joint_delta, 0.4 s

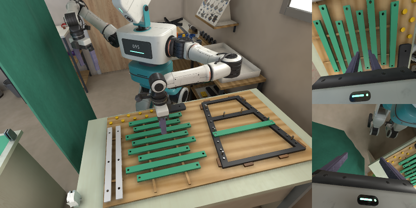R joints -12 130 39 124 -46 84 -130, 310 -250 266, 0 0 -100, 0 100 0, 128. L joints 100 66 -99 113 -86 89 0, 410 311 99, -1 1 -100, -73 -68 0, 34. Torso joints 265. Base. Camera 872 643 724, -61 -47 -64, -54 84 -10

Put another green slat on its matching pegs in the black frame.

L465419499454482466534500 B500500500
